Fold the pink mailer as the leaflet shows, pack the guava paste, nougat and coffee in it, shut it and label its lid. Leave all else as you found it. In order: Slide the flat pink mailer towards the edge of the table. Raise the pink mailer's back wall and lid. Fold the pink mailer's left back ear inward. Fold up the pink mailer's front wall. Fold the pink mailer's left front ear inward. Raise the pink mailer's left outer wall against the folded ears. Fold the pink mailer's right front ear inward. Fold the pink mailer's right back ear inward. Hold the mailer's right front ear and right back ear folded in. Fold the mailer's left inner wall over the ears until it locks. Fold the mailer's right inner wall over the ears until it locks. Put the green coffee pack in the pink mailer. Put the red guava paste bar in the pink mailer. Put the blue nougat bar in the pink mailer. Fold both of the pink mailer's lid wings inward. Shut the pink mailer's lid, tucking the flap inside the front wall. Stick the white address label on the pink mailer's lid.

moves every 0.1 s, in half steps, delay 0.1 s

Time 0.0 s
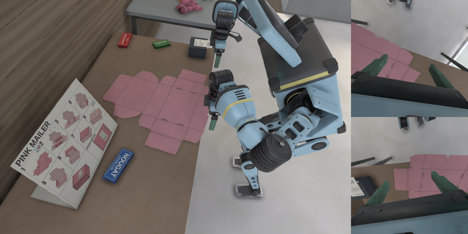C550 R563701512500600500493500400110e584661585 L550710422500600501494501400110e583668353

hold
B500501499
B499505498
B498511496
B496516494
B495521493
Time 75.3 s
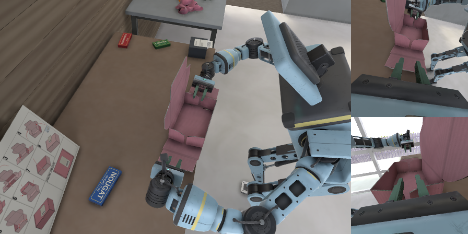C550 R541729469469505405405489531031e626710555 L512720374527549583595500469030e572698308

L495506493
hold
hold
hold
L497514500
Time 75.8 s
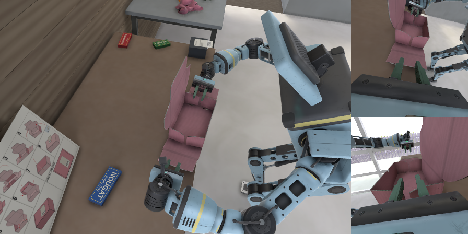C550 R541729469469505405405489531031e626710555 L512721372527550582595500469030e572697308

L497528497503500500500
L495550493506500497500
L494570492506500497500e496524510
L496580496504500498500
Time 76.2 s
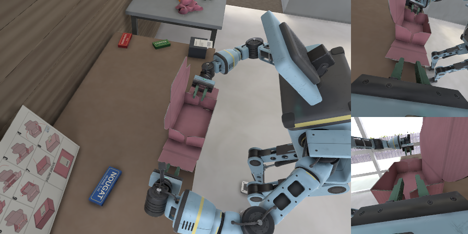C550 R541729469469505405405489531031e626710555 L511729371528548584595500469030e572700309

L500576506504500498500
L510556528
L515532552
L518514563
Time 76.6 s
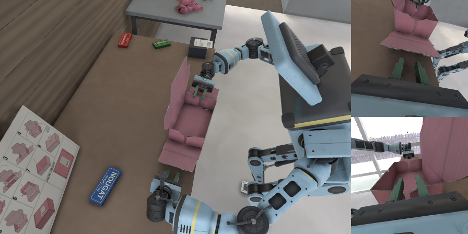C550 R541729469469505405405489531031e626710555 L513743375528545585595500469030e572706311

L520504567501500501500
L518490563504502504500
L516480556507506510506
L512476546516512521500
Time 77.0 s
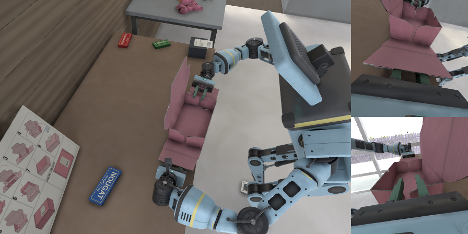C550 R541729469469505405405489531031e626710555 L517742389528544585594503467030e572708311

L510474539522516532514e500504503
L507476534529520543500e500508503
L507478531532524551518
L507484531532524554500
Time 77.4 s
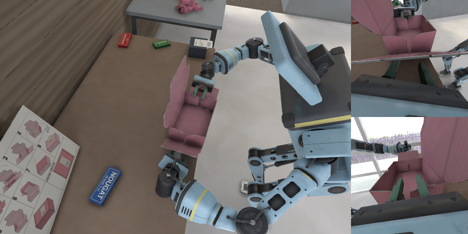C550 R541729469469505405405490531033e625710555 L520736397528536589584535459055e572710312

L503484530530522555500
L501484528529522557500
L500482533529520557504
L501482537525516550500
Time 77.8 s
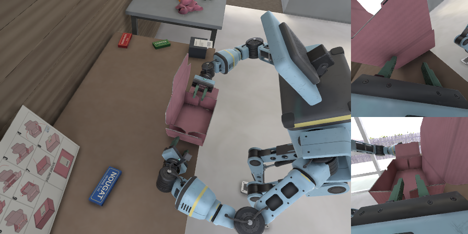C550 R541729469469505405405489531031e626710555 L521732403530528591553575460070e572715315

L503482541520514540500
L507482545514510529500
L509482546508506518500e493498513
L506486535505502510500
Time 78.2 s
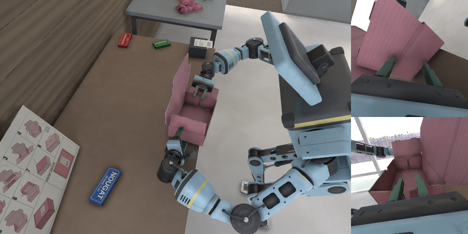C550 R541729469469505405405489531031e626710555 L523728413530524592526591468070e571718319

L502492521502502504500
L499498510
L499500504500500500500
hold
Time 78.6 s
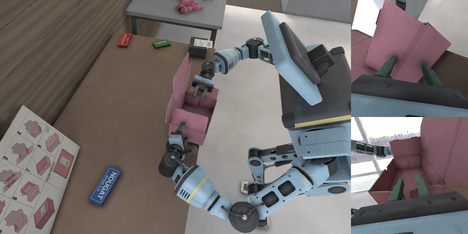C550 R541729469469505405405489531031e626710555 L523726416531524592522592469070e570717321

hold
L497508503497500500500
L499514504496502502500
L500522506492502506500
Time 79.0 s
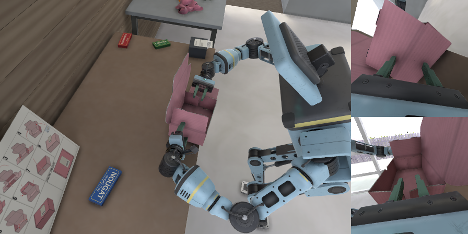C550 R541729469469505405405489531031e626710555 L523726416530524592522592469070e570717321

L502528510483504512500
L508524515468508522500
L514518521456512533497
L516512521449516537500
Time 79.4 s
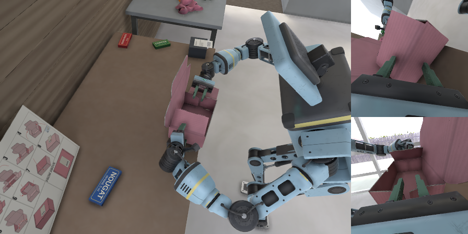C550 R541729468469505405405489531031e625710555 L524730417528542586508588454070e568715321

L513510515448518539500
L507510510452516534500e473440524
L506508505459514527500
L503506503474508517500
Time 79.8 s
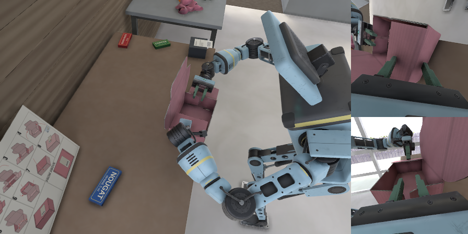C550 R541729469469505405405490531031e625710555 L527731420521576562479565427067e562702325

L500506503489504506500
hold
hold
hold
L497508500493500505495
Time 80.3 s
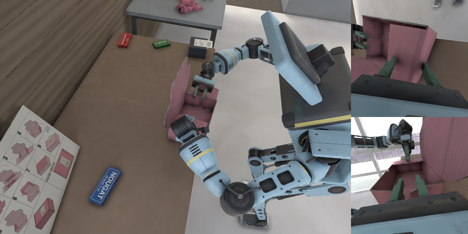C550 R541729469469505405405489531031e626710555 L527731421519582555474558423067e560699327

L496514502483498512485
L494524503470498521500
L493532510459498530492
L486540509457496534500
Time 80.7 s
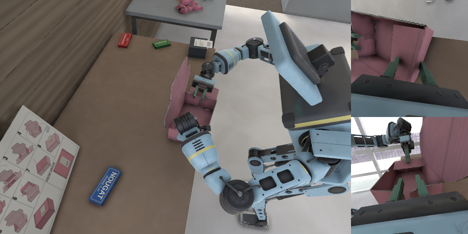C550 R541729469469506405405489531031e626710555 L527734420510589544470545416052e559696329

L482546511463496537500
L478544509473494535500
L475538509483494530497
L478530507491498524490
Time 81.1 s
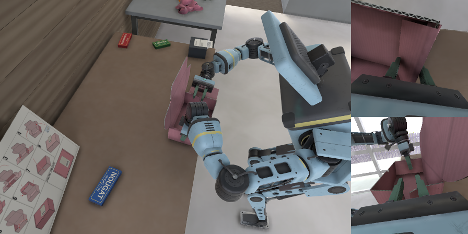C550 R541729469469505405405489531031e625710555 L524741421483597516467509406045e556691338

L483522506495500517460
L490514510499500507490
L496510513501502501490
L497510506499500501490
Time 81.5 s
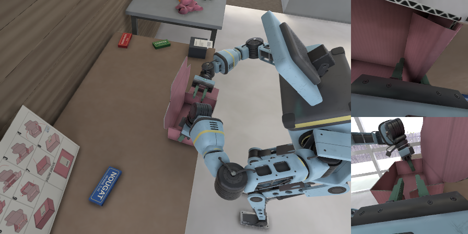C550 R541729468469506405405489531031e625710554 L520744420471595510469501405027e555691339

L494510500499500501490
L494510495497502503490
L493508490497502503490
L493508490496500502490
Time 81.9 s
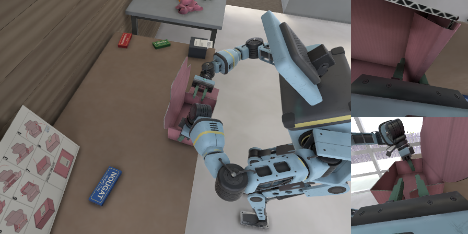C550 R541729469469505405405490531031e625710555 L520744420470595512469502405024e556691338

L493510493494500500490
L493514493494500500490
L494518495494500503490
L494522495494500503490
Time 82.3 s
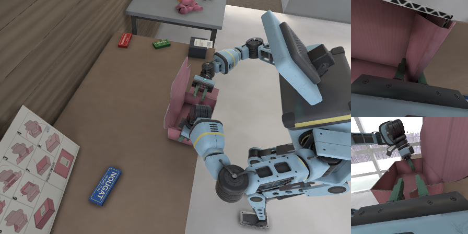C550 R541729469469505405405489531031e626710555 L520743419471595513469503405019e556691337

L494528495
hold
hold
L494526495497500500500
